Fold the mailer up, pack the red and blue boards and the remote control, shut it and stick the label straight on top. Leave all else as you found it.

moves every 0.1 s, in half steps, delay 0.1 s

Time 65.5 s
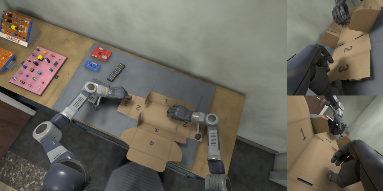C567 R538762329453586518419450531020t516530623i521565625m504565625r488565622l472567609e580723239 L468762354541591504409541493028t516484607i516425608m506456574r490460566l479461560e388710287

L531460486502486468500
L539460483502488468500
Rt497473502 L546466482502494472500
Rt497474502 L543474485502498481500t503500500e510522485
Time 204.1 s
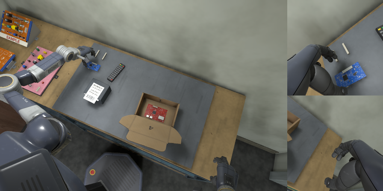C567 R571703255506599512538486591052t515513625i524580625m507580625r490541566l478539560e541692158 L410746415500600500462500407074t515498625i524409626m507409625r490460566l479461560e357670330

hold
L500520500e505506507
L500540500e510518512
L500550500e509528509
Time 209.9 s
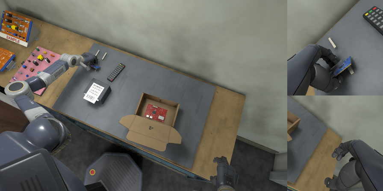C567 R571703255506599512538486591052t515513625i524580625m507580625r490541566l478539560e540692158 L411765416501600502449502414028t516473624i523429625m506429625r490460559l479460553e360686330

Li500498500m500498500
Lt499506500i501495500m500495500r500500502l500500501
L498498495t499512500i501490500m500490500r500500503l501502503
L496498494t500515500i500487500m500487500r500500504l501502504
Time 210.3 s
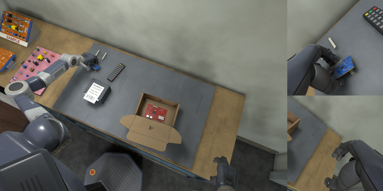C567 R571703255506599512538486591052t515513625i524580625m507580625r490541566l478539560e540692158 L411765416501600502449502414042t515481624i524424625m506424625r490459560l479460555e359686330

L496498494t500512500i500490500r500500504
L496498494r500500502l500500502
L496498494r500500502l500500502
Lr500500502
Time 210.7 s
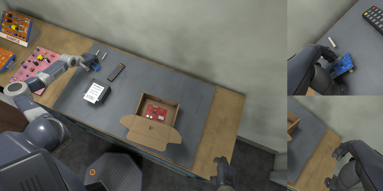C567 R571703255506599512538486591052t515513625i524580625m507580625r490541566l478539560e540692158 L410765415501600502449502414063t515492624i524414625m506414625r490459564l479461558e359686329

L498498495
L498498495r500501501e499494502
L496498494e500494504
L496498494
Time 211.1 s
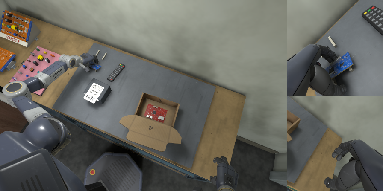C567 R571703255506599512538486591052t515513625i524580625m507580625r490541566l478539560e541692158 L410765414501600502449502414064t515493624i524414625m506414625r490460566l479461559e358685329

L496498494
L498498495
L498496495
L498478495
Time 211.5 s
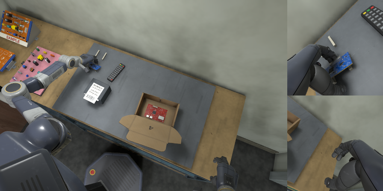C567 R571703255506599512538486591052t515513625i524580625m507580625r490541566l478539560e541692158 L409764414501600502449502414064t515493624i524414625m506414625r490460566l479461559e357685329

L497460496500498500500
L498458499498486499500
L503466499498474499500e506446516
L504478500499470502500e514444522
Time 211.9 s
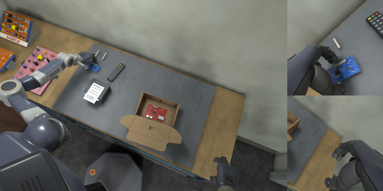C567 R571703255506599512538486591052t515513625i524580625m507580625r490541566l478539560e541692158 L409757414501600501458501409064t515493624i524414625m506414625r490460566l479461559e357676329

L502484501499466502500e513458520
L502486501498464499500e515470516
L502488501498464499500e516478517
L502490501500466500500
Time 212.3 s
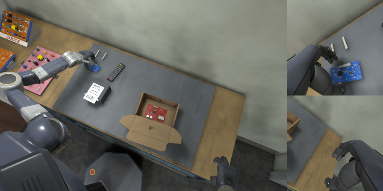C567 R571703255505599512538486591052t515513625i524580625m507580625r490541566l478539560e541692158 L410754414500600500480500402064t515493624i524414625m506414625r490460566l479461559e359670332

L502490501500466500500
L500492500500464500500
L501494498500464500500
L499496497501464498500e515500514
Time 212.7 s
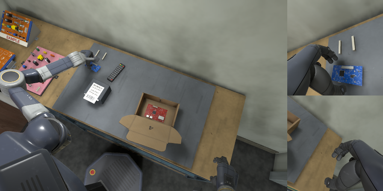C567 R571703255506599512538486591052t515513625i524580625m507580625r490541566l478539560e541692158 L410752414500600500506500400064t515493624i524414625m506414625r490460566l479461559e362669335

L499498497501466498500
L499498497500466500500
L499498497500464500500
L499498497500464500500
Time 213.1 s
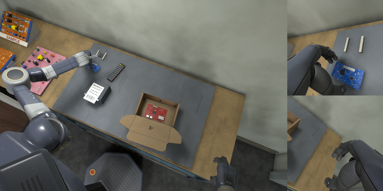C567 R571703255506599512538486591052t515513625i524580625m507580625r490541566l478539560e541692158 L410752414500600501536500407064t515493624i524414625m506414625r490460566l479461559e366670339

L497500496499466502500e526502519
L497500496500466500500
L499498497500466500500
L500498496498466499500
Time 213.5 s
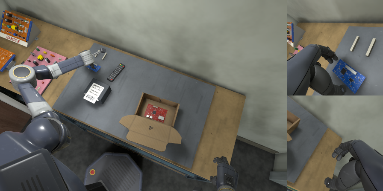C567 R571703255506599512538486591052t515513625i524580625m507580625r490541566l478539560e541692158 L410752414500600500559500420064t515493624i524414625m506414625r490460566l479461559e371672342

L499498497500466500500
L499500497500466500500e532504520
L499500497500466500500
L497498496500466500500
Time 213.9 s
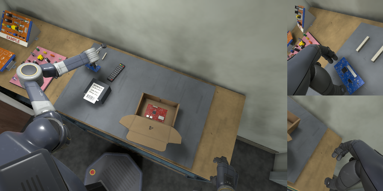C567 R571703255506599512538486591052t515513625i524580625m507580625r490541566l478539560e541692158 L410752414500600500578500438064t515493624i524414625m506414625r490460566l479461559e377673346

L497498496500468500500
L499498497500480500500
hold
hold
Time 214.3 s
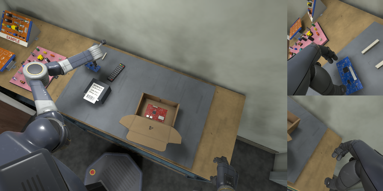C567 R571703255506599512538486591052t515513625i524580625m507580625r490541566l478539560e540692158 L410752414500600500587500451064t515493624i524414625m506414625r490460566l479461559e380675347

hold
Lt500505501i500493499m500497500r500500501
Lt499520499i499478495m500485498r500500512l500501504
Lt499532491i498470490m499473493r497477541l499493529
Lt498534484i497465483m498465487r495435546l494460545
Lt500524484i498477487m498470485r498418526l489422526
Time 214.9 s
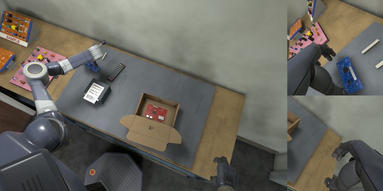C567 R571703255506599512538486591052t515513625i524580625m507580625r490541566l478539560e540692158 L410752414500600500587500451096t514512623i523394621m506400623r490459582l479463568e380675348

Lt499513489i499487491r500437502l491424499
Lr502472492
Lt500502498r501485492l501486488
L499502497t502497503i500504504m500504504r500499502l503504503
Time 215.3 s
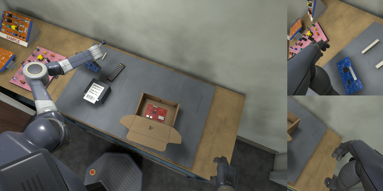C567 R571703255506599512538486591052t515513625i524580625m507580625r490541566l478539560e540692158 L410752414500600500587500451096t513536607i521371607m504370608r487378609l469380590e380675348

L498516499500502500500t502489509i500512510m500512510r500507508l503510509
L498532499t501488509l501505505
L500536500500504500500t501489508i500513509m500512509r500508506l500503502
L497532501t500493505i500506504m500505504r500506504e508514502
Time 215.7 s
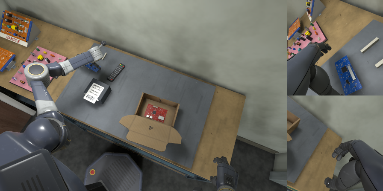C567 R571703255506599512538486591052t515513625i524580625m507580625r490541566l478539560e540692158 L410757414500600500586500450096t515526615i521381616m504381617r488382615l472389597e381678348

L498526499i500505503m500505503r500504502e508510502
L499522497t500497502e511512505
L499520497t500498500i500505502m500504501
L501516498t500506497i500501501m500501501
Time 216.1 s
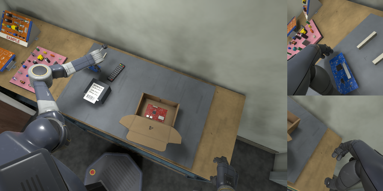C567 R571703255506599512538486591052t515513625i524580625m507580625r490541566l478539560e541692158 L409763414500600500586500449096t515520619i521387620m504386621r488386618l473392600e382680348

L501510498t500497501i500499500m499500500
Lt500499500m500499500l499496497
hold
hold
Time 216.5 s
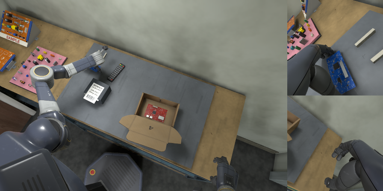C567 R571703255506599512538486591052t515513625i524580625m507580625r490541566l478539560e541692158 L410765414500600500586500449096t515519619i521387620m504387621r488386618l473392599e383681348

Lt500496502i500505503m500504502r500504502l500507505
Lt500490505i500512505m500512504r500512504
Lt500490505i500513505
Lt500491503i500505502m500509502r500509502l500503502
Lt500502499
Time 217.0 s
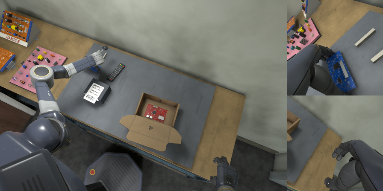C567 R571703255506599512538486591052t515513625i524580625m507580625r490541566l478539560e541692158 L410765414500600500586500449096t515512623i521397625m504397625r488397621l473400604e383681348

Lt501498500i500505501m500501500r500506500l500503502
Lt500493502i500510502m500502500
Lt500486503i500510502
Lt500488503i500506501
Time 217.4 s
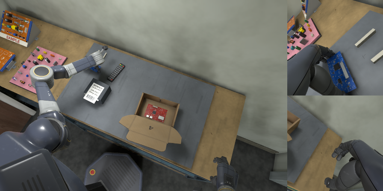C567 R571703255506599512538486591052t515513625i524580625m507580625r490541566l478539560e541692158 L410765414500600500586500449096t515512623i521399625m504399625r488403622l473403606e383681348

Lt500485504i500510501m500506500r500504500l499502501
Lt501487503
Lt501488503
Lt501485503
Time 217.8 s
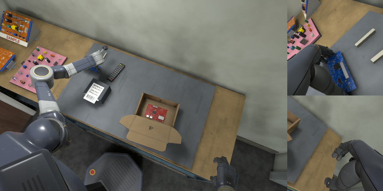C567 R571703255506599512538486591052t515513625i524580625m507580625r490541566l478539560e541692158 L410765414500600500586500449095t515511623i521400625m504401625r488407622l472406608e383681348

L498496499t501484504i499510502
L498478499
L499456497i499511502
L499434497t500486503r500501500
